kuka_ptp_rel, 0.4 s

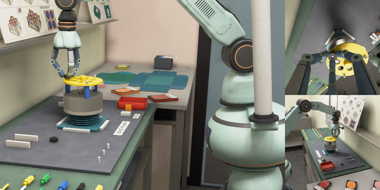R joints -14 32 73 -2 68 -170, 563 142 191, 1 0 -100, -100 -9 -1, 20, tips 0 -18 146, 16 9 146, -16 9 146. Torso joints 286. Base. Camera 67 1431 465, 17 -95 -24, -98 -18 3

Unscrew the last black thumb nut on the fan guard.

PTP_REL {A1 0.01, A2 0.03, A3 -0.07, A4 0.01, A5 0.06, A6 0.50}
GRIP(6.4)
SET_thumb({thumb_x 0.0, thumb_y -12.7, thumb_z 5.6})
SET_index({index_x 13.5, index_y 8.9, index_z 8.2})
SET_middle({middle_x -14.6, middle_y 6.5, middle_z 8.0})
